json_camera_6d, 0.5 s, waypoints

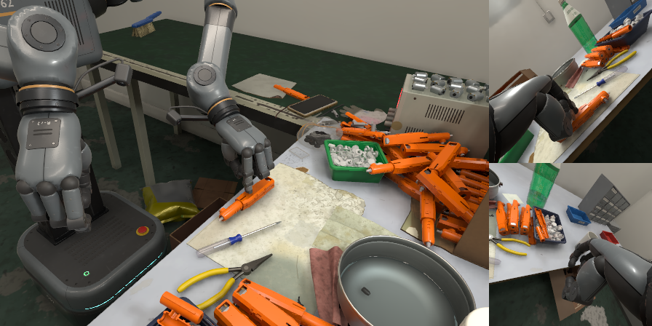R -214 70 437, -1 82 57, 18 56 -81, 10, tips 17 28 107, 26 64 109, 6 44 75, -13 40 66. L 12 43 638, 21 92 34, -60 -15 78, 0, tips 24 -43 81, 23 -47 124, 6 -44 75, -13 -40 67. Camera 1192, 2 -82 -57
{"right": {"position": [-0.214, 0.070, 0.437], "rotation": [0.984, -0.095, 0.153, 0.179, 0.563, -0.806], "gripper": 0.010, "thumb": [0.017, 0.028, 0.107], "index": [0.026, 0.064, 0.109], "middle": [0.006, 0.044, 0.075], "ring": [-0.013, 0.040, 0.066]}, "left": {"position": [0.012, 0.043, 0.638], "rotation": [-0.771, 0.367, -0.520, -0.601, -0.153, 0.784], "gripper": 0.000, "thumb": [0.024, -0.043, 0.081], "index": [0.023, -0.047, 0.124], "middle": [0.006, -0.044, 0.075], "ring": [-0.013, -0.040, 0.067]}}

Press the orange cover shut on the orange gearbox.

{"right": {"position": [-0.214, 0.070, 0.437], "rotation": [0.984, -0.095, 0.153, 0.179, 0.563, -0.807], "gripper": 0.010, "thumb": [0.017, 0.028, 0.107], "index": [0.025, 0.065, 0.109], "middle": [0.006, 0.044, 0.075], "ring": [-0.013, 0.040, 0.066]}, "left": {"position": [0.012, 0.052, 0.648], "rotation": [-0.771, 0.367, -0.520, -0.601, -0.153, 0.784], "gripper": 0.000, "thumb": [0.024, -0.045, 0.080], "index": [0.023, -0.047, 0.124], "middle": [0.006, -0.044, 0.076], "ring": [-0.013, -0.040, 0.067]}}
